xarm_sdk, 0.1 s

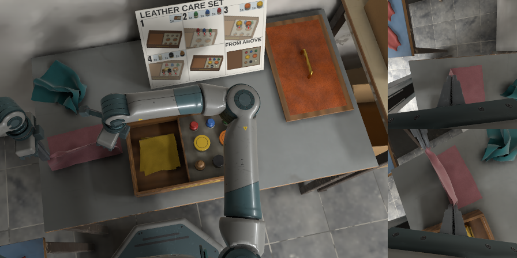R 497 75 92, -6 24 -97, 86 -48 -17, 2. L 489 286 98, -20 0 -98, 98 9 -20, 2. Base. Camera 145 -124 1264, 29 -6 -95, -17 -99 1
right.set_servo_cartesian([496.7, 74.7, 92.0, -170.0, -10.4, 59.1])
right.set_gripper_position(13)
left.set_servo_cartesian([489.1, 285.5, 98.3, -168.5, -0.8, 94.9])
left.set_gripper_position(15)
base.move(0.0, 0.0, 0.0)

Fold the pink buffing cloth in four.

right.set_servo_cartesian([526.2, 74.1, 76.8, -164.7, -7.1, 57.8])
right.set_gripper_position(1)
left.set_servo_cartesian([515.9, 286.3, 79.7, -162.5, -1.7, 94.8])
left.set_gripper_position(5)
base.move(0.1, 0.1, 0.0)
